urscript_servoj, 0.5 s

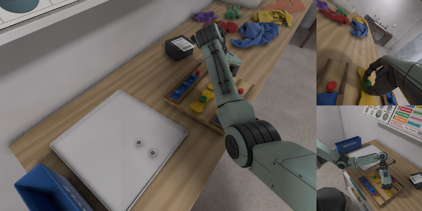R joints 34 46 65 -37 -100 67, 594 -484 58, -1 0 -100, -36 -93 0, 0, tips 1 41 149, 36 68 149, 8 54 84, -13 50 75. Torso joints 514. Base. Camera 362 101 573, 47 -42 -78, -69 -72 -3
servoj([0.5886, 0.8082, 1.1426, -0.6449, -1.7474, 1.1612])
rq_move(254)
set_thumb([0.001, 0.041, 0.149])
set_index([0.036, 0.068, 0.149])
set_middle([0.008, 0.054, 0.084])
set_ring([-0.013, 0.050, 0.075])
set_torso([0.514])
set_base([0.000, 0.000, 0.0000])

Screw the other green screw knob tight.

servoj([0.5891, 0.8095, 1.1398, -0.6452, -1.7452, 1.1621])
rq_move(255)
set_thumb([0.016, 0.046, 0.147])
set_index([0.028, 0.064, 0.147])
set_middle([0.008, 0.054, 0.083])
set_ring([-0.013, 0.050, 0.074])
set_base([0.000, 0.000, -0.0001])
